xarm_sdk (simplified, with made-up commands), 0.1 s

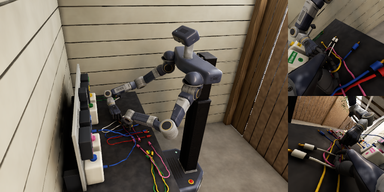R 517 -106 -6, -8 23 -97, -30 92 25, 0, tips 33 78 95, 28 110 121, 6 40 64, -10 38 59, -22 37 54. L 460 37 17, 0 0 -100, -5 100 0, 0, tips 18 -38 106, 20 -53 107, 7 -45 63, -10 -43 56, -22 -42 51. Base. Camera 652 1220 1014, -22 -83 -51, -97 24 2
right.set_servo_cartesian([516.7, -105.6, -5.8, 165.8, 0.0, -162.0])
right.set_gripper_position(0)
right.move_thumb(32.5, 77.8, 94.8)
right.move_index(28.4, 109.8, 121.3)
right.move_middle(5.7, 40.1, 63.6)
right.move_ring(-9.8, 37.9, 58.7)
right.move_little(-22.1, 37.3, 54.3)
left.set_servo_cartesian([459.8, 37.4, 17.4, -179.9, 0.3, -177.3])
left.set_gripper_position(0)
left.move_thumb(17.5, -38.4, 105.7)
left.move_index(19.8, -52.9, 107.5)
left.move_middle(6.7, -44.7, 62.6)
left.move_ring(-10.1, -43.1, 56.0)
left.move_little(-21.8, -41.5, 50.9)
base.move(0.0, 0.0, 0.0)

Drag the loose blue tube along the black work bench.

right.set_servo_cartesian([518.4, -105.3, -5.2, 166.2, -0.1, -161.1])
right.move_thumb(32.4, 77.8, 94.9)
right.move_index(28.3, 109.2, 120.9)
right.move_middle(5.8, 40.1, 63.5)
right.move_little(-22.0, 37.3, 54.2)
left.set_servo_cartesian([456.9, 46.8, 27.4, -179.9, 0.2, -177.3])
left.move_thumb(18.3, -47.8, 101.2)
left.move_index(20.9, -43.6, 102.5)
left.move_middle(6.7, -44.8, 62.9)
left.move_ring(-10.2, -43.4, 55.8)
left.move_little(-21.4, -41.5, 50.9)
base.move(-0.1, 0.0, 0.0)
